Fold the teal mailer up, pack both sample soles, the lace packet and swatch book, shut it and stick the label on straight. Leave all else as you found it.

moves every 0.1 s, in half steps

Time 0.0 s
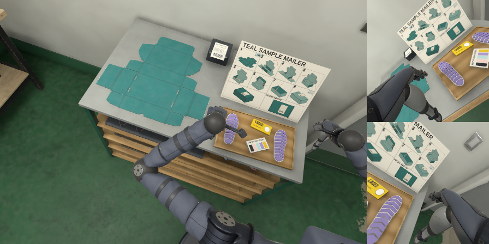C562 R668719354500600500538500592096t515488623i521606624m504606625r487607622l472604602e709703276 L560721361500600500462500407096t515512623i521394624m504394625r488393622l472396602e490716309

hold
R500494500 L500494500
R500480500e500482500 L500482500e500482500
R500464500e500464500 L500466500e500464500
R501452498e500456500 L501452498e501456503
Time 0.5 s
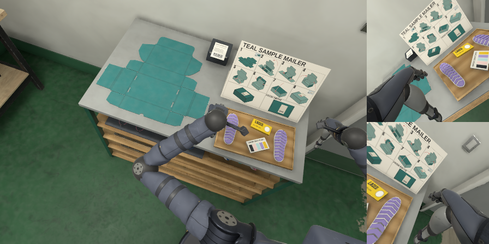C562 R668715354500600500538500592096t515488623i521606624m504606625r487607622l472604602e709699276 L560716362500600500462500407096t515512623i521394624m504394625r488393622l472396602e490712310

R501452498e499458502 L501452498e503460503
R500456500e500458500 L500456500e501460503
R500464500e500462500 L500462500e500462500
R500466500e501464498 L500464500e499464497
R500472500e502466496 L501472498e496462494
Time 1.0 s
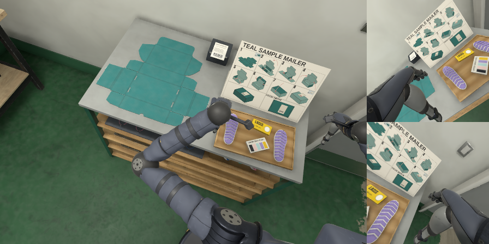C562 R668702354500600500538500592096t515488623i521606624m504606625r487607622l472604602e709687276 L560704362500600500462500408096t515512623i521394624m504394625r488393622l472396602e491701310

Le496478494
L500498500
R500500500
hold
hold
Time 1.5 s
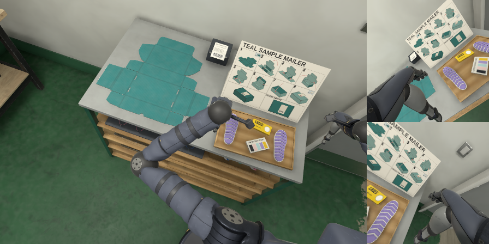C562 R668702354500600500538500592096t515488623i521606624m504606625r487607622l472604602e709685276 L560703362500600500462500408096t515512623i521394624m504394625r488393622l472396602e490699309

hold
B500500503
B500500509
B500500517
B500500524
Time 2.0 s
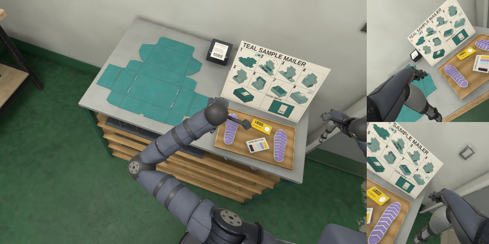C562 R664702356500600500535500594096t515488623i521606624m504606625r487607622l472604602e708685278 L555703360500600500465500406096t515512623i521394624m504394625r488393622l472396602e488699307

L496500498 B500500530
R497500501 B500500536
B500500542
B500500548
R498498499 L498500499 B500500553
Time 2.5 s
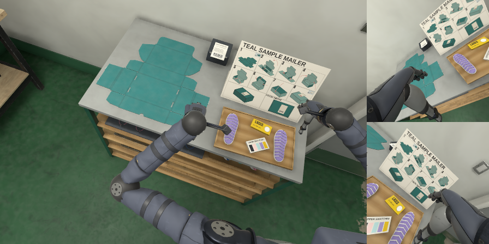C562 R641702365500600500520500598096t515488623i521606624m504606625r487607622l472604602e698685294 L534703352500600500480500402096t515512623i521394624m504394625r488393622l472396602e476699290

B500500558
B500500563
R498500499 B500500567
L498498499 B500500571
B500500574
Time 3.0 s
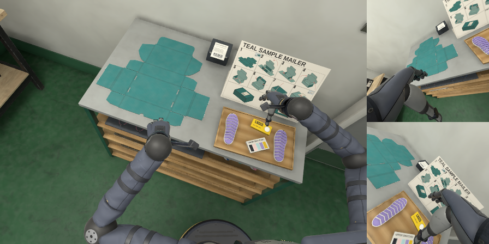C562 R603702372500600500494500600096t515488623i521606624m504606625r487607622l472604602e676685317 L502703332500600500506500400096t515512623i521394624m504394625r488393622l472396602e463698258

B500500577
L501500498 B500500580
B500500582
B500500583
B500500583
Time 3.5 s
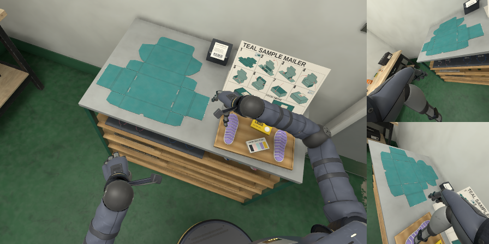C562 R555702367500600500464500593096t515488623i521606624m504606625r487607622l472604602e643685337 L472703298500600500536500407096t515512623i521394624m504394625r488393622l472396602e457698216

B500500584
B500500584
B500500583
B500500581
B500500579
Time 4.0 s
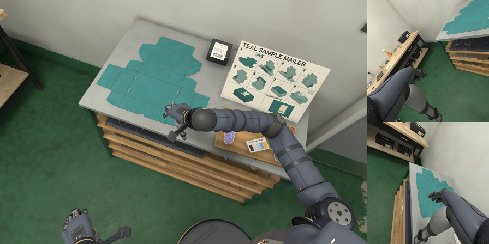C562 R511702347500600500437500577096t515488623i521606624m504606625r487607622l472604602e603685346 L454703255500600500563500423096t515512623i521394624m504394625r488393622l472396602e465698173

B500500576
B500500573
B500500570
B500500566
B500500561
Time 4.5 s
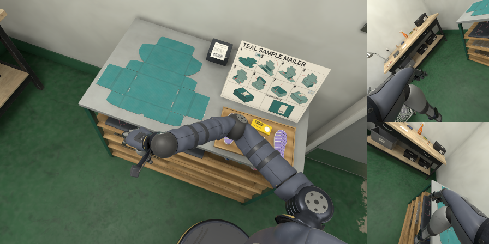C562 R480702320500600500418500558096t515488623i521606624m504606625r487607622l472604602e569685343 L449703216500600500582500442096t515512623i521394624m504394625r488393622l472396602e483698139

B500500556
B500500551
B500500546
B500500540
R501500503 L499500502 B500500534
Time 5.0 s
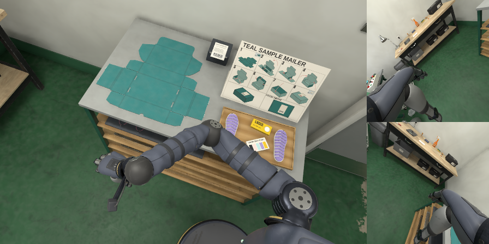C562 R464702298500600500409500542096t515488623i521606624m504606625r487607622l472604602e546685336 L452703190500600500591500458096t515512623i521394624m504394625r488393622l472396602e500698119

B500500527
L501498503 B500500521
R501500503 L501498503 B500500514
R503500503 L500500504 B500500507
B502500502
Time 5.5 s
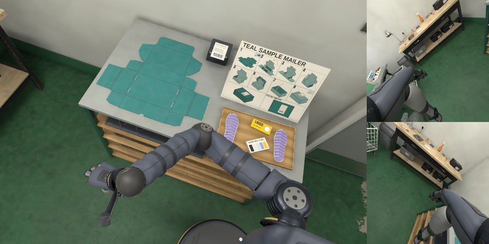C562 R460702290500600500407500537096t515488623i521606624m504606625r487607622l472604602e538685332 L454703182500600500593500463096t515512623i521394624m504394625r488393622l472396602e507699113

B506500500
B513500499
B520500499
L496502500 B527500500
B533500500
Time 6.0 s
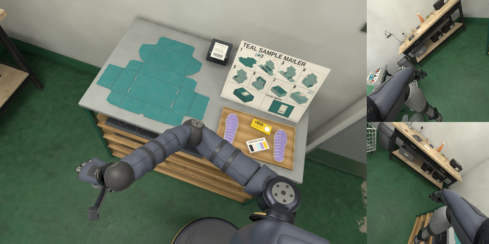C562 R451702294500600500407500537096t515488623i521606624m504606625r487607622l472604602e530685335 L445703186500600500593500463096t515512623i521394624m504394625r488393622l472396602e499699116

R497500501 B539500500
B545500500
B550500500
B555500500
B559500500
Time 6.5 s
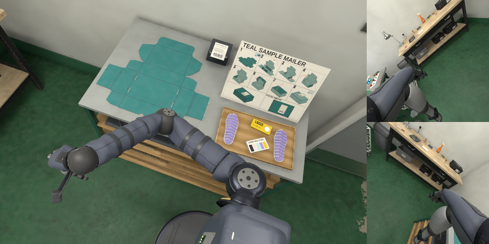C562 R426701304500600500407500537096t515488623i521606624m504606625r487607622l472604602e506685345 L419703196500600500593500463096t515512623i521394624m504394625r488393622l472396602e475699125

B563500500
B566500500
B568500500
B570500501
B572500501
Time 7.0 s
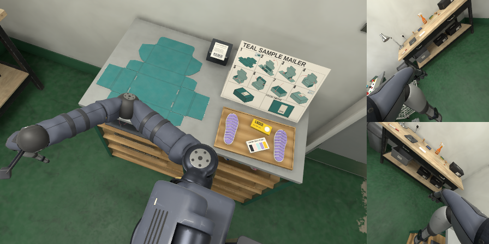C562 R391701318500600500407500537096t515488623i521606624m504606625r487607622l472604602e472685358 L385703209500600500593500463096t515512623i521394624m504394625r488393622l472396602e441699139

B572500500
B571500500
B570500500
B569500500
B567500500
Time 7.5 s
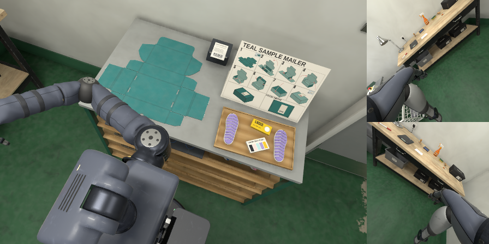C562 R354702332500600500407500537096t515488623i521606624m504606625r487607622l472604602e436685372 L348703224500600500593500463096t515512623i521394624m504394625r488393622l472396602e405699153

B564500500
B560500500
B556500501
B551500501
B546500500
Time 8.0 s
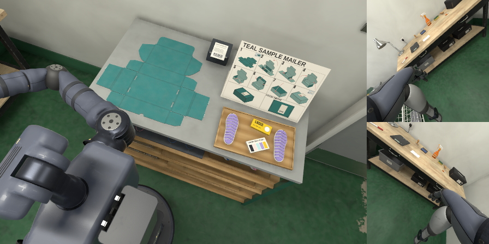C562 R325702343500600500407500537096t515488623i521606624m504606625r487607622l472604602e405685384 L319703235500600500593500464096t515512623i521394624m504394625r488393622l472396602e375699165

B541500500
B535500500
B529500500
B522500500
B515500500
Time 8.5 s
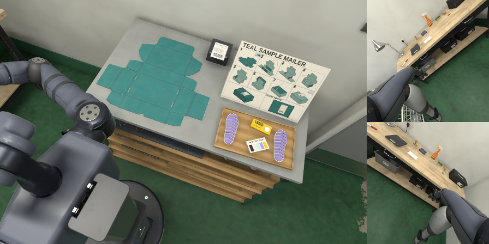C562 R310702349500600500407500537096t515488623i521606624m504606625r487607622l472604602e388685391 L304703241500600500593500464096t515512623i521394624m504394625r488393622l472396602e358699172

B508500500
B503500499
B500500494
B499500487
B499500480
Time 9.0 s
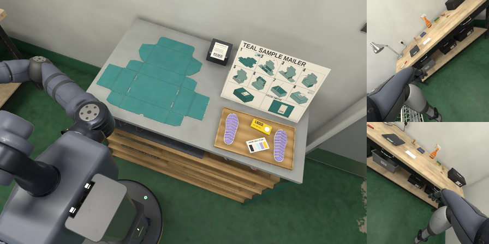C562 R311701353500600500408500539096t515488623i521606624m504606625r487607622l472604602e388685393 L302703245500600500592500461096t515512623i521394624m504394625r488393622l472396602e354699174

B500500473
R501500503 L500500504 B500500466
B500500460
B500500454
R502500501 B500500449
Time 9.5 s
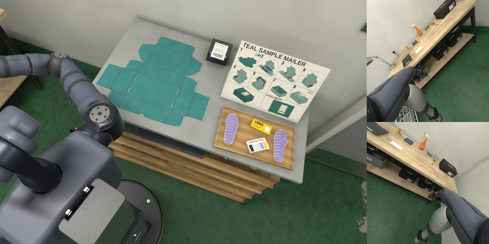C562 R323701372500600500415500552096t515488623i521606624m504606625r487607622l472604602e405685399 L299703267500600500585500448096t515512623i521394624m504394625r488393622l472396602e341699187

R501500503 B500500443
B500500438
B500500434
R502500501 L501498503 B500500430
B500500426
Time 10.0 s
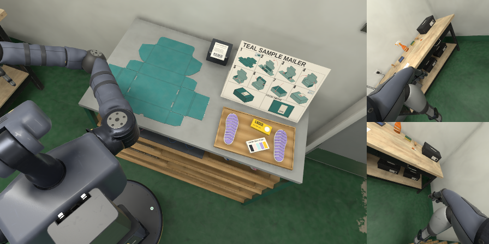C562 R347702397500600500428500570096t515488623i521606624m504606625r487607622l472604602e435685405 L300703299500600500572500430096t515512623i521394624m504394625r488393622l472396602e322699215

R502500501 B500500423
B500500421
B500500419
B500500417
B500500416
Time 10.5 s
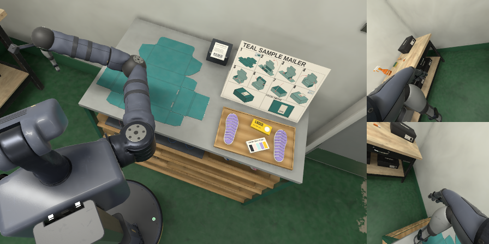C562 R392702423500600500456500590096t515488623i521606624m504606625r487607622l472604602e474685402 L315703346500600500545500410096t515512623i521394624m504394625r488393622l472396602e308699256

R503500499 B500500416
B500500417
B500500418
B500500420
B500500423
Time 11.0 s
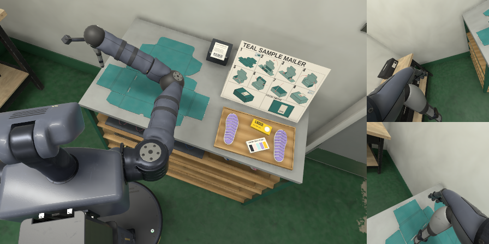C562 R435702431500600500483500598096t515488623i521606624m504606625r487607622l472604602e511685387 L339703380500600500518500402096t515512623i521394624m504394625r488393622l472396602e308699299

B500500425
B500500428
B500500432
R498498499 B500500437
L498500499 B500500442
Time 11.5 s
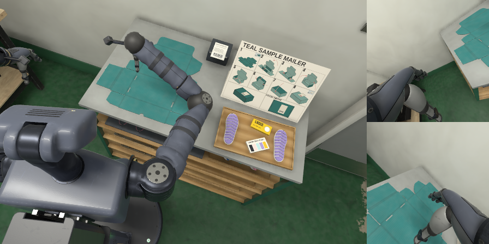C562 R479702428500600500512500599096t515488623i521606624m504606625r487607622l472604602e537685366 L372703406500600500488500401096t515512623i521394624m504394625r488393622l472396602e318699335

B500500448
B500500453
B500500459
B500500465
R497500501 L498500499 B500500472
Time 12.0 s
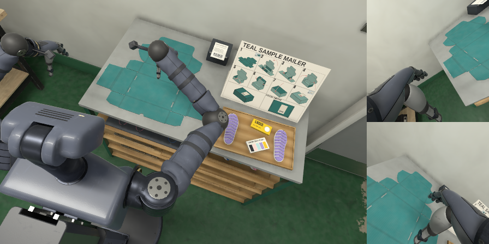C562 R502702420500600500528500596096t515488623i521606624m504606625r487607622l472604602e550685348 L394703416500600500473500404096t515512623i521394624m504394625r488393622l472396602e329699356

B500500478
B500500485
R498500499 L496500498 B500500492
hold
hold
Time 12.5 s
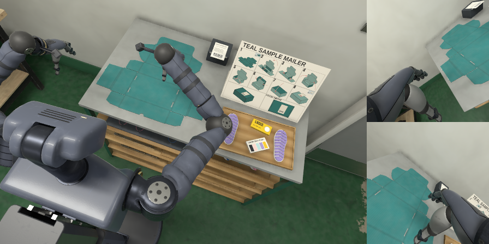C562 R507702418500600500531500595096t515488623i521606624m504606625r487607622l472604602e554685343 L399703418500600500469500405096t515512623i521394624m504394625r488393622l472396602e333699361

hold
hold
hold
Lt505497501i500497499m500499500
Lt534476502i501487494m500492499r500497499
Lt556446489i503478488m500478495r499488496l498496497
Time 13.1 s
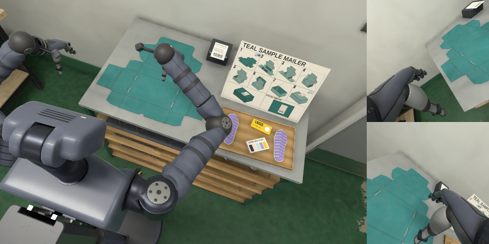C562 R507702418500600500531500595096t515488623i521606624m504606625r487607622l472604602e553685343 L398703418500600500469500405096t538499625i522386621m504388625r487391621l472395602e333699361

Lt551421468i505469477m500465486r497476488l494493495
Lt514414454i504475480m500469484r496473484l491487489
Lt485436462m500482487l491485486
Lt478466479i501494494m500490491r498490492l494489489
Lt487489495i501497496m501493493r499492492
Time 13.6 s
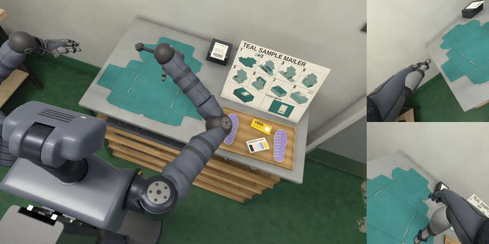C562 R507702418500600500531500595096t515488623i521606624m504606625r487607622l472604602e553685343 L398703418500600500469500405029t560399575i526358600m504350605r483360603l462382591e333699361

Lt493497499i501497496r499494493l498496496
Rt505503501i500503499 Lm500498498l498495494
Rt534524502i501513494m500508499r500503499 Lt498499499i500499499
Rt557554489i503522488m500522494r499512496l498504497
Rt551579468i505531477m500535486r497524488l494507495
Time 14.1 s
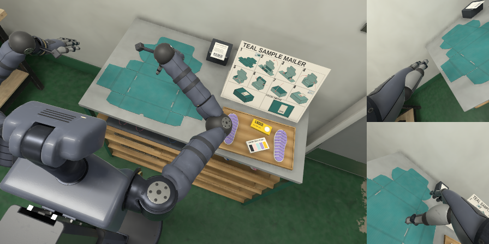C562 R507702418500600500531500595083t564524620i523622616m504623622r487615619l471605602e553685343 L398703418500600500469500405030t556397574i527356597m504347602r482355597l460379588e333699361

Rt513586454i504523481m500531484r496527484l491513489
Rt485564462m501520487l491515486
Rt479535477i501506493m501511490r498510492l494511489
Rt487512493m500507493r499508492
Rt493503500i501504495m500504496r499506493l498504496
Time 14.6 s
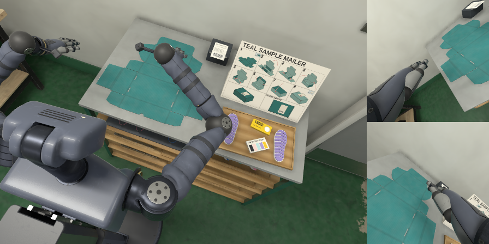C562 R507702418500600500531500595028t558603574i526638603m504653603r483642600l462618591e553685343 L398703418500600500469500405030t556397574i527356597m504347602r482355597l460379588e333699361

R501502498l498505494 Ll500501500
R506506496497496503500
R515516489492492508500t500501499i500504496e513524486
R528526481490488513500e516544478 Ll499496495
R540536473486484518500i500503496l500502497e520558469
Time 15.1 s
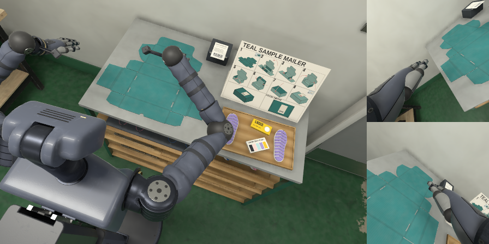C562 R511706415493600494524508597029t556604574i526641600m504654602r482644597l460621588e556690340 L398703418500600500469500405030t556396574i527356597m504347602r482355597l461381589e333699361

R554544466486480522500i500503496e524566458
R563548459488476523500e528572445
R572548453492476523500i501503496e528574434
R582546446497478523500e530568426
R586544441500478520500e527560422 Ll500498497
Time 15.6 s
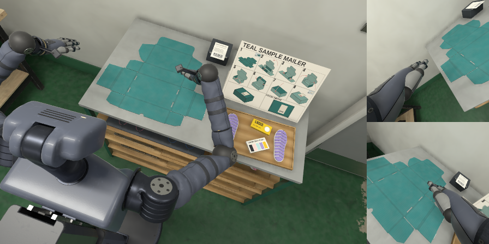C562 R530719402475595483500518598028t556604574i527641600m504654602r482644597l461621588e563709324 L398703418500600500469500405030t556396574i527356597m504347602r482355597l460379588e333699361

R584540440504480517500e520552422
R579534442505484513500e517542425
R568526447508488508500e515530435
R555518454507490505500e512520446
R538512466506492502500e508512462
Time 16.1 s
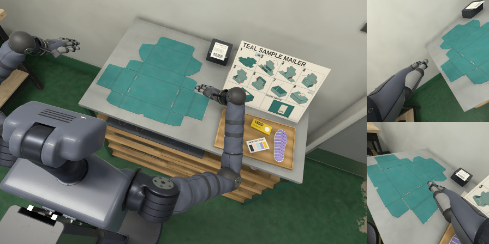C562 R548726388468594485485511598028t556604574i527641600m504654602r482644597l461621588e568720305 L398703418500600500469500405030t556396574i527356597m504347602r482355597l461380588e333699361

R523506482e504506480
hold
hold
R499500502500500500500
R500500500
hold
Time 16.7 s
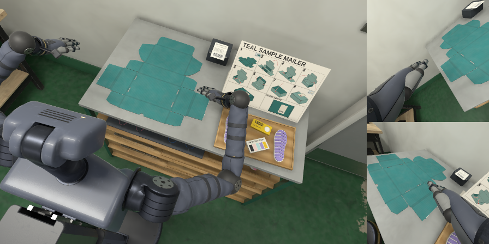C562 R550727386468594486484510598028t556604574i527641600m504654602r482644597l461621588e569721302 L398703418500600500469500405030t556396574i527356597m504347602r482355597l461380588e333699361

L503502503498502499500
L505512513493508497500
L512524527487516495500e523528517
L519538536484524491500e540544524
L528550540482530486500e550552526
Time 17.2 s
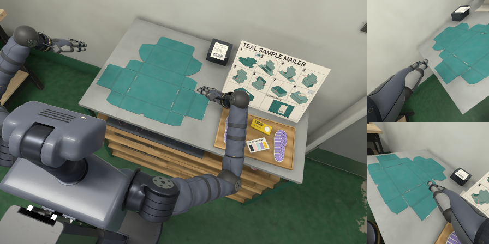C562 R550726386468594486484510598028t556604574i527641600m504654602r482644597l461621588e569721302 L402709424505599489455492411030t556396574i527356597m504347602r482355597l461379588e338704364

L535558541479532482500e554554525
L541562537482534481500e559550525
L544562530484532480500e557546520
L539554521488526482500e548536514
L528540512492518488500e535526509
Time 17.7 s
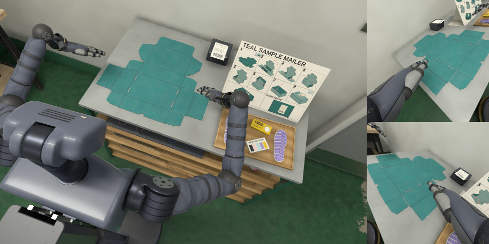C562 R550727386468594486484510598028t556604574i527641600m504654602r482644597l461621588e569721302 L413725432516594470430489429030t556396574i527356597m504347602r482355597l461379588e353717371

L516520504496510494500
L506506501
hold
hold
R512516533505484483500 L510516533517516512500
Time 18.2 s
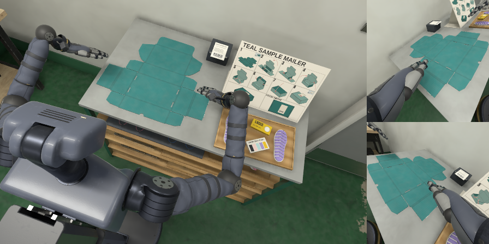C562 R551727387470594486483509598028t556604574i527641600m504654602r482644597l461621588e569721302 L415727433515594470427490432030t556396574i527356597m504347602r482355597l461379588e356719371

R523534564511470463500 L520534565532530522500
R525542578514464458500 L527542579537536525500
R526540572513466460500 L524538571535534524500
R515522541509478473500 L514520543522522516500
R503504512 L503504512508508506500
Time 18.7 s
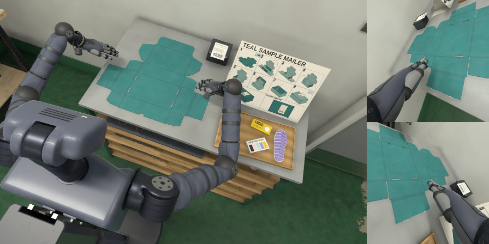C562 R558736403503600491460510591028t556604574i527641600m504654602r482644597l461621588e566717314 L419736450492599494413490451030t556396574i527356597m504347602r482355597l461379588e366715379

hold
hold
R525540517500482500500 L494540530501518498500
R547578533500466500500 L488578554500534500500
R535592530500474500500 L494592545500526500500
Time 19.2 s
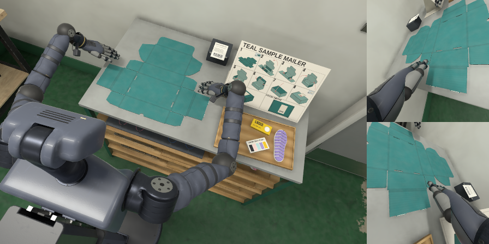C562 R564746407504600492447509584028t556604574i527641600m504654602r482645597l461621588e564716317 L417746457491600496407491465030t556396574i527356597m504347602r482355597l461379588e370715381

R514584517 L500584522
R503562503 L499562502l500501500
R499538497 L499538497
R499524497 L499524497
R499518497 L499518497l499496495
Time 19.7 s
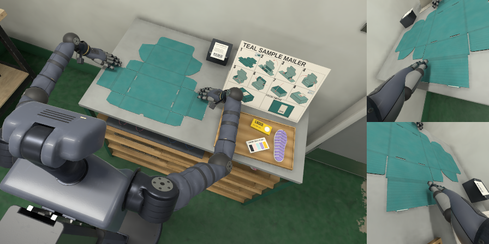C562 R564760408505600492446509583028t556604574i527641600m504654602r482645597l461621588e561720318 L417760458491600497406491467030t556396574i527356597m504347602r482355597l461382591e373718380

R496508490 L496508490
R492502477500498500500i500502498m500501499 L492502479
R488502467i500502497m500501499 L489500469m501501500
R488500462 L488500462m501501501
R486500457i500502497 L487500455m501501501
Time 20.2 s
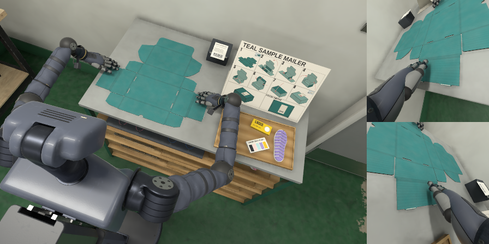C562 R562760401505600493445509583030t556604574i526642599m504656600r482645597l461621588e563723311 L415760450492600498406491466030t556396574i527356597m504346600r482355597l461379588e367722376

R484500452m501498502 L484500450
R482502445 L480500446m501502502
R480502439i501502496m501499501 L478500440m501502502
R478500434i501502496m501498502 L478500434
R475500426i501502495m501497503 L477500427m501502503
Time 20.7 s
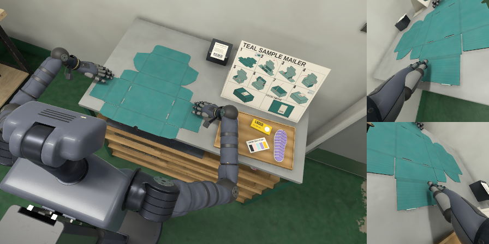C562 R556760385505600493445509583029t556604574i527642599m504655600r482645597l461621588e567727295 L409760434492600498406491466030t556396574i527356597m504347601r482355597l461379588e354725364

R474500419 L473502421
R471500416i500502497m502497503 L471502416
R469502410i500500501 L469500409
R470502411m502497503 L470500411
R481500442m501497503 L480502444m502502502
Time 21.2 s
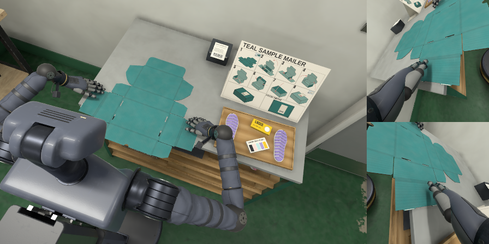C562 R548760361505600493445509583029t556604574i527644596m505653602r482645597l461621588e571723271 L402760411492600498406492466030t556396574i527356597m504347602r482355597l461379588e336722346

Rm501497504 L495502481
Rm500497503 Lm501501501
Rm500498502 L500502504
R498500499m499499501 L499496502496500498500
R489480495500498500500m499498502 L506468502481488483500m499500500
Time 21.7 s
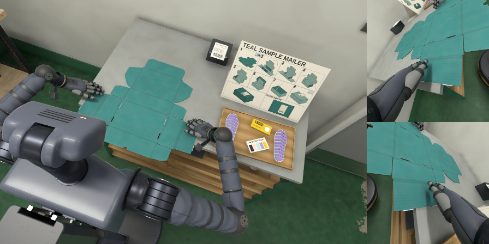C562 R548759360505600493445508583028t556604574i527643597m505651604r482645597l461621588e571722268 L402759410494600495406493466029t556396574i527356597m506348603r482355597l461379588e334721344

R476462494503496503500m499499502 L512442507465474465500
R459468489504496506500m499502498 L513440505456468461500m499499499
R441486479503498508500m500503497 L513452501450466464500
R427496473504498510500 L513462501445466466500
R419500472504496510500 L511470500442466467500
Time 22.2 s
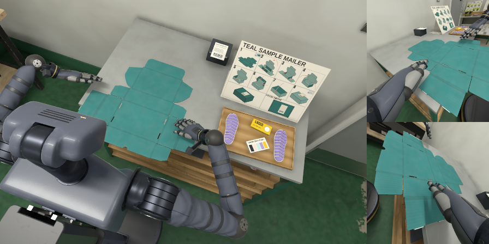C562 R532754356498600497442501581029t556604574i527643597m505653603r482645597l461621588e571722265 L407745409535583456421501439030t556396574i527356597m505347602r482355597l461379588e338724347

R415500470504496510500m500501499e478524484 L510474502442470473500l500501500
R412500471504496510500e475528487 L507478503440474477500
R416500473502496510500e475528492 L503478508441480479500
R419502476502496510500 L501478513441484481500l499496495
R420506479504496510500 L501478522437486484500
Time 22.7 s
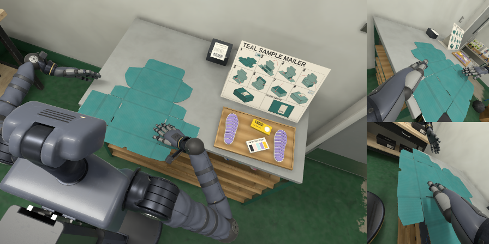C562 R511754349490599500439494579029t556604574i527643597m505654602r482645597l461621588e564729262 L409737410559544433433480428030t556396574i527356597m504347602r482355597l461381590e342726351

R420510479504494510500 L503480529435488483500
R422512480502494510500 L503480538435486483500
R425516481501494507500 L507482544434484483500
R432528482499494506500 L510484548433484484500
R442536484498496506500 L512490549433484484500
